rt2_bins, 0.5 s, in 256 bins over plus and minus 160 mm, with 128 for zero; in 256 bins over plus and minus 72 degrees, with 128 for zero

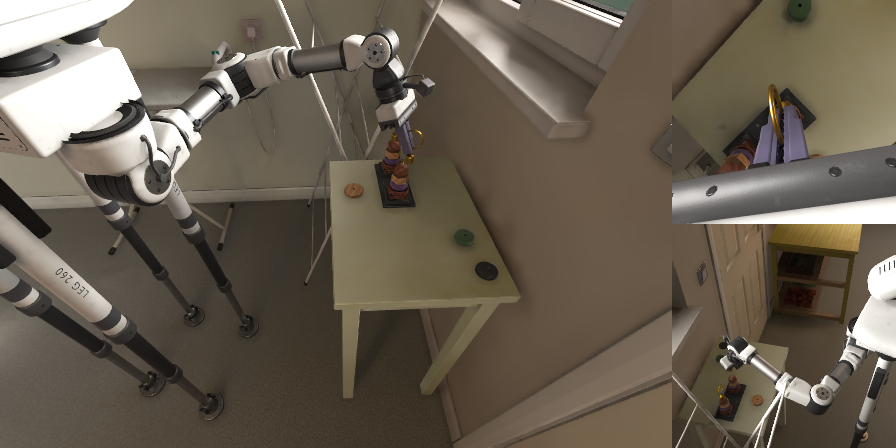R 711 322 174, 40 -11 -91, -27 -96 0, 3. Base. Camera 707 -333 580, -18 66 -73, 97 25 -2

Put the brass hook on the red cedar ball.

0 119 137 128 128 129 127 255 128 128 128
